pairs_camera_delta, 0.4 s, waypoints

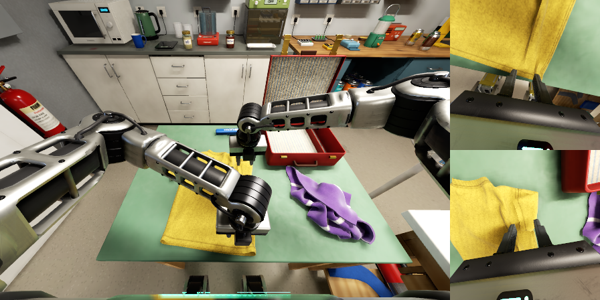R 72 43 547, 4 58 81, 100 -4 -1, 36. L 33 221 403, -4 68 73, 100 4 2, 34. Base. Head 0 49. Camera 525, 0 -66 -75

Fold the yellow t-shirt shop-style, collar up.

R: position x=-18 y=+49 z=+45 rotation rx=-1.9 ry=+0.7 rz=-2.2 | L: position x=+44 y=+57 z=+26 rotation rx=+1.4 ry=-0.6 rz=+1.9 | base forward=+0 left=+0 turn_left=+0.0
